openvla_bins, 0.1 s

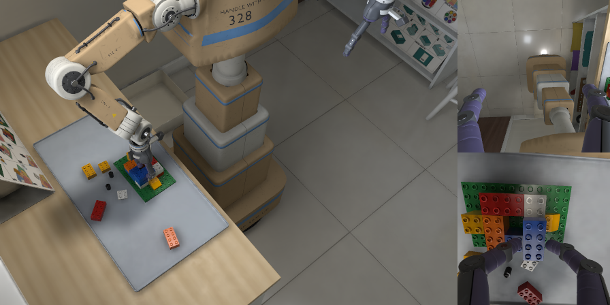R -276 56 1583, -5 54 84, 64 66 -39, 31, tips 0 -24 145, 0 24 146. L 374 -306 1321, -6 54 84, -78 50 -38, 126, tips 0 75 146, 0 -74 147. Base. Camera 1458, 6 -54 -84

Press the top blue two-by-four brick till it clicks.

128 127 127 128 128 128 27 128 131 128 128 125 128 128 128 128 128 128 128 255 128 128 128 128 128 128 128 128 128
